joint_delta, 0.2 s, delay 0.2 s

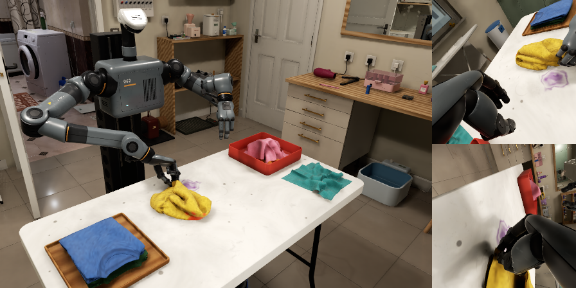R joints 33 74 -59 127 53 -28 -33, 527 -128 28, 56 1 -83, 1 100 2, 0, tips 18 44 121, 24 58 124, 6 54 123, -14 43 56. L joints 36 47 -24 124 56 -86 22, 552 122 182, 0 0 -100, -82 57 0, 29, tips 17 -24 124, 26 -70 125, 6 -70 125, -13 -40 67. Torso joints 538. Base. Camera 1432 -777 735, -64 63 -43, 69 72 4

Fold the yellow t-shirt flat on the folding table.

R490542552520558521579500t501511496i499490496m500493497r500500500 L500500500500500500500501t500500500i500500500m500500500r500500500 B500500500
